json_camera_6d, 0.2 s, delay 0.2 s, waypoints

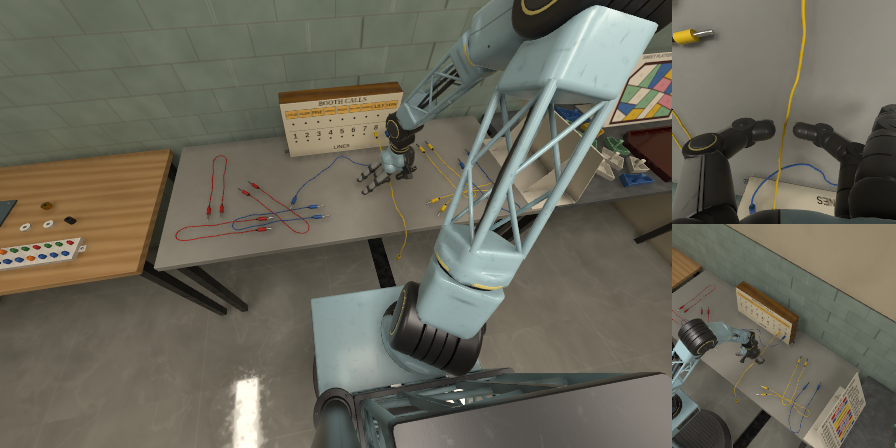R 223 -175 947, 9 42 90, -97 25 -2, 21, tips 0 -23 158, 30 123 159, 0 21 160, -30 125 157. Base. Camera 781, 0 -53 -85
{"arm": {"position": [0.223, -0.175, 0.947], "rotation": [0.237, 0.872, -0.428, -0.967, 0.252, -0.021], "gripper": 0.021, "thumb": [0.000, -0.023, 0.158], "index": [0.030, 0.123, 0.159], "middle": [0.000, 0.021, 0.160], "ring": [-0.030, 0.125, 0.157]}, "base": [0.000, 0.000, 0.000]}

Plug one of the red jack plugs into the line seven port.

{"arm": {"position": [0.243, -0.076, 0.897], "rotation": [0.185, 0.866, -0.465, -0.983, 0.156, -0.101], "gripper": 0.020, "thumb": [0.000, -0.023, 0.158], "index": [0.030, 0.125, 0.157], "middle": [0.000, 0.021, 0.160], "ring": [-0.030, 0.124, 0.157]}, "base": [0.000, 0.000, 0.000]}
